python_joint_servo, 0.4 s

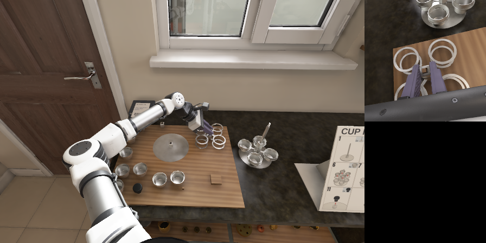R joints -30 80 93 86 62 60 61, 746 -285 71, -20 -68 -71, -96 29 0, 18. Torso joints 638. Base. Head -15 43. Camera 251 -22 635, 71 -19 -68, -26 -97 0
arm.servo_j([-0.524, 1.398, 1.615, 1.507, 1.073, 1.053, 1.072])
arm.gripper.move(0.018)
torso.move(0.638)
base.move(0.000, 0.000, 0.000)
head.move(-0.263, 0.749)

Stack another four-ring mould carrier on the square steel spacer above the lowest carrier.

arm.servo_j([-0.538, 1.487, 1.563, 1.597, 1.052, 1.049, 0.941])
arm.gripper.move(0.000)
